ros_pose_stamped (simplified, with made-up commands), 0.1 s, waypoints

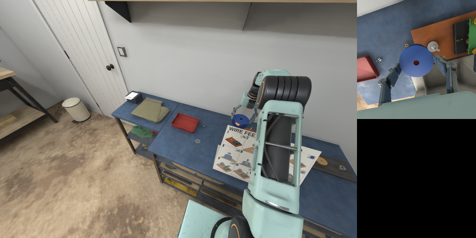R 673 -17 976, 1 -1 -100, -3 -100 1, 99. Base. Camera -4 165 1543, 65 26 -71, 37 -93 0
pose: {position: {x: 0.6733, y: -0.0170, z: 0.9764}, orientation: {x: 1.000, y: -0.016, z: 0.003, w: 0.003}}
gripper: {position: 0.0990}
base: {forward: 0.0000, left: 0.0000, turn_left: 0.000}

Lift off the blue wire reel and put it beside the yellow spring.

pose: {position: {x: 0.6721, y: 0.0603, z: 0.9217}, orientation: {x: 1.000, y: -0.012, z: 0.000, w: 0.002}}
gripper: {position: 0.0895}
base: {forward: 0.0001, left: -0.0002, turn_left: 0.000}
